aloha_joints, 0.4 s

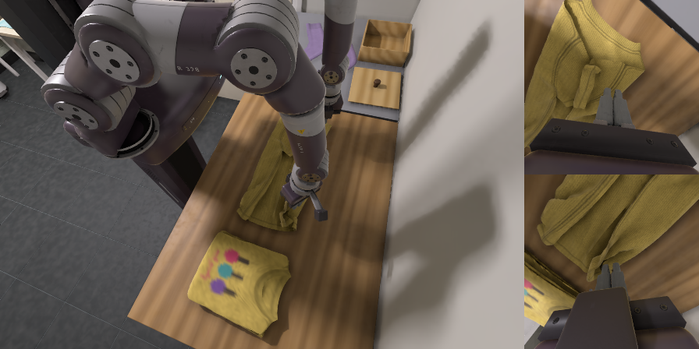R joints -11 53 27 88 1 18 -132, 411 -120 72, -11 -2 -99, 61 79 -8, 7. L joints -2 60 9 105 -2 8 -65, 414 180 77, -4 0 -100, 93 37 -4, 6. Torso joints 839. Base. Camera 451 -388 728, -22 44 -87, 94 33 -7
[-0.029, 1.044, 0.165, 1.827, -0.027, 0.147, -1.136, 0.06, -0.193, 0.924, 0.472, 1.534, 0.011, 0.323, -2.297, 0.07, 0.839, 0.000, 0.000, 0.000]

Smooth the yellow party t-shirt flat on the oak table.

[-0.035, 1.083, 0.179, 1.803, -0.037, 0.113, -1.153, 0.09, -0.195, 0.969, 0.473, 1.499, 0.017, 0.312, -2.287, 0.09, 0.839, 0.000, 0.000, 0.000]
